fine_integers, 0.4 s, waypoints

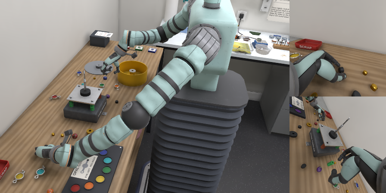R 420 -56 133, 0 0 -100, 83 55 0, 19, tips 14 17 91, 14 61 92, 6 36 63. L 564 374 12, 34 -75 -58, -91 -41 0, 15, tips 13 -20 105, 12 -59 106, 6 -36 62. Base. Camera 99 1081 822, 10 -82 -57, -98 -17 7
42010,-5620,13279,14816,27664,-14,1902,1408,1726,9059,1406,6145,9180,552,3632,6258,56428,37372,1184,20311,-13098,10542,1464,1302,-2027,10459,1210,-5876,10587,569,-3625,6174,0,0,0

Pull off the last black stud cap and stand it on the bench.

42031,-5624,13266,14817,27665,-12,1953,1411,1707,9058,1402,6159,9183,553,3634,6270,56418,37377,1176,20311,-13090,10539,375,1309,-2673,10460,1357,-4792,10599,563,-3597,6156,-16,2,1
